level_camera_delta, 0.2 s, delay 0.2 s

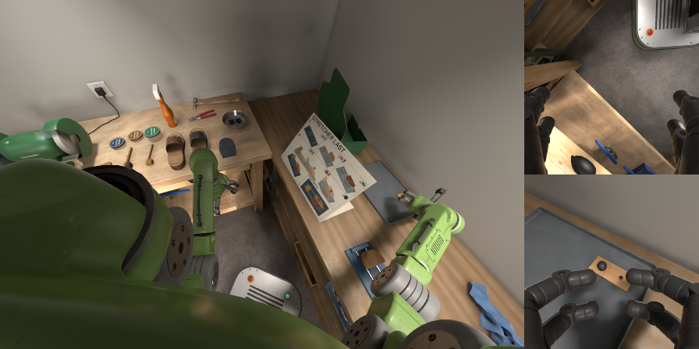R 670 702 335, 44 69 57, 79 0 -61, 27, tips 18 -22 131, 18 22 131, -18 21 131, -18 -21 130. L -160 668 335, 7 100 2, -45 5 -89, 126, tips 18 74 147, 18 -74 147, -18 -74 147, -18 74 147. Base. Camera 1588, 0 83 56, 100 0 0

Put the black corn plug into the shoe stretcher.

R526524561500508500501t500500500i500500500m500500500r500500500 L500500500500500500500 B500500500
